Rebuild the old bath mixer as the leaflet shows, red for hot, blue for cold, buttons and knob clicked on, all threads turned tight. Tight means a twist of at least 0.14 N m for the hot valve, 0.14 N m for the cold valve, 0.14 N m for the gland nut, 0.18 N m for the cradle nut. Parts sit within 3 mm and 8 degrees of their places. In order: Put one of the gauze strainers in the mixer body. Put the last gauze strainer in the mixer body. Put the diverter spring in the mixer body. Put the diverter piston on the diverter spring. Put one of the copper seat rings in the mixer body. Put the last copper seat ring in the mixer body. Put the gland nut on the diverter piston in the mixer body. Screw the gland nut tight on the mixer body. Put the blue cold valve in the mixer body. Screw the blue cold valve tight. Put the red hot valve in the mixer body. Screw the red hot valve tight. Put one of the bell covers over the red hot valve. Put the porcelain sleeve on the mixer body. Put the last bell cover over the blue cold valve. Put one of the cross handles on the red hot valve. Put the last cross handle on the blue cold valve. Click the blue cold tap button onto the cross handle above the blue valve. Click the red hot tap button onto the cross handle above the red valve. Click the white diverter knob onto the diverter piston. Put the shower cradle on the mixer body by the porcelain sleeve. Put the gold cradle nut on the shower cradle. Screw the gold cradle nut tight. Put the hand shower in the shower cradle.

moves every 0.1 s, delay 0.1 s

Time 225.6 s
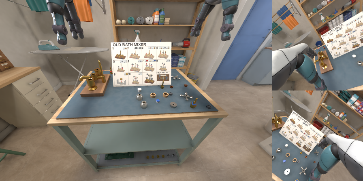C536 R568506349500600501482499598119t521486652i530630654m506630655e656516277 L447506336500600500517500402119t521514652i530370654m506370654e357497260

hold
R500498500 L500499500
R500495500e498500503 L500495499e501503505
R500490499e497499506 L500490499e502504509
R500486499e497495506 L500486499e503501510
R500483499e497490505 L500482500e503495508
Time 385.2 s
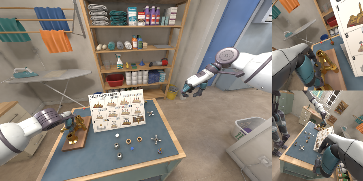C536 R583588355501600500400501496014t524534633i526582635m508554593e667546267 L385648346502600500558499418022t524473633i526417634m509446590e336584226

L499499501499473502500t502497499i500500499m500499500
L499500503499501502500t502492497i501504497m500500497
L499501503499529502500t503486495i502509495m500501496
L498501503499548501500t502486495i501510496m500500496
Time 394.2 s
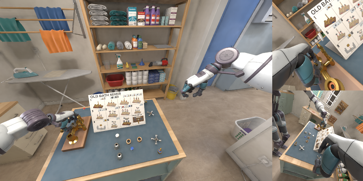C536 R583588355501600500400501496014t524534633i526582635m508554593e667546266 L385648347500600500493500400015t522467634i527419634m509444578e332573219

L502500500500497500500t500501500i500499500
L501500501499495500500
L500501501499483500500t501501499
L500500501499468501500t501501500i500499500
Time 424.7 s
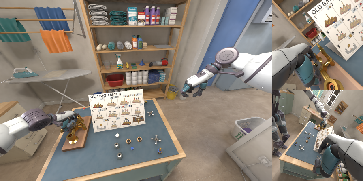C536 R583589355501600500400501496014t524534633i526582635m508554593e667546267 L386648347500600500497500400019t522469635i526417635m509443578e333574219

L499500502500456501500t501504500i500497500
L499500502500449501500t503499499i500501501m500502515e514533530
L499499503500446502500i500504501
L499499503499447502500t503494497i500504499m500501512
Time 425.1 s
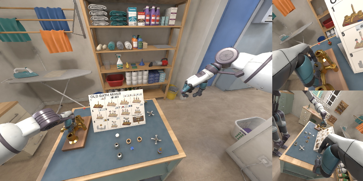C536 R583588355501600500400501496014t524534633i526582635m508554593e667546267 L385648347502600500549499413022t521473635i526415635m509444580e336583225

L498499504499462502500t503487495i501508496m499500500
L497500504499480502500t503481492i502512494m500500496
Lt502479492i502512494
L495499502499498502500t502479492i502510495m500500496
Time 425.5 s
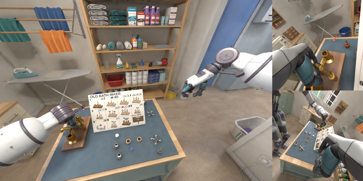C536 R583589355501600500400501496014t524534633i526582635m508554593e666546266 L385648347502600501586499450017t524472634i526422633m508446589e342595236

L495499502499499501500m500500496
Li502511495m500500496
Lm500500496
L494500503500509500500m500500496
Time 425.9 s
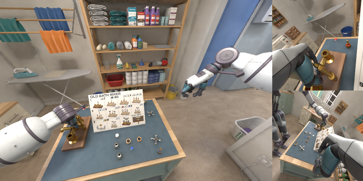C536 R583588355501600500400501496014t524534633i526582635m508554593e666546267 L386648347500600500587500451016t524470635i526420634m509446585e343596238

L495500503500530500500e483473476
L495500503500547500500m500499497e476459463
L496500502500555499500
L496500501500554498500
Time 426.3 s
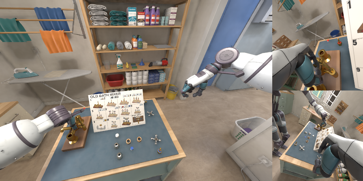C536 R583589355501600500400501496014t524534633i526582635m508554593e666546267 L386648347500600500571500430016t525470635i526420634m509445581e338588231

L497500500501549498500
L496500500501539498500
L496500500501524498500
L496499501500511499500
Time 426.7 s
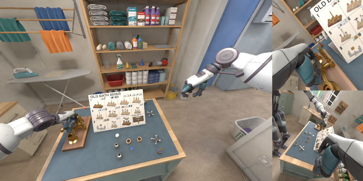C536 R583589355501600500400501496014t524534633i526582635m508554593e667546267 L386648347499600500503500400016t526469634i526419634m509445579e333576220

hold
hold
L495500500500499499500t500485495i502512495
L495500499500498500500t500494498i501505498
